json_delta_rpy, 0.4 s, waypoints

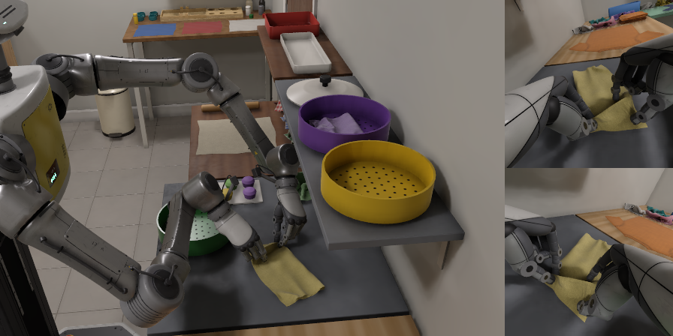R 599 -31 17, 33 18 -93, 48 -88 0, 25, tips 14 22 134, 17 80 136, 7 47 80, -11 43 71. L 665 4 17, -32 -16 -93, -44 90 0, 0, tips 18 -45 133, 17 -61 135, 7 -49 68, -11 -47 60. Base. Camera 524 -1027 919, 6 84 -54, 100 -9 -3

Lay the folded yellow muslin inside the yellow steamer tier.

{"right": {"position": {"x": 0.1, "y": -0.6, "z": -2.6}, "rotation": {"roll": -0.2, "pitch": 0.1, "yaw": 0.0}, "grip": 0.22, "thumb": {"thumb_x": 0.0, "thumb_y": 1.7, "thumb_z": -0.2}, "index": {"index_x": 0.0, "index_y": -3.0, "index_z": 0.0}, "middle": {"middle_x": -0.2, "middle_y": 0.0, "middle_z": -0.7}, "ring": {"ring_x": 0.0, "ring_y": 0.0, "ring_z": 0.1}}, "left": {"position": {"x": 0.3, "y": -0.1, "z": -0.6}, "thumb": {"thumb_x": 0.0, "thumb_y": -7.3, "thumb_z": -2.9}, "index": {"index_x": 1.0, "index_y": 8.7, "index_z": -2.9}, "middle": {"middle_x": -0.1, "middle_y": 0.3, "middle_z": 0.2}, "ring": {"ring_x": 0.0, "ring_y": 0.7, "ring_z": 0.3}}, "base": {"forward": -0.2, "left": 0.0, "turn_left": 0.0}}
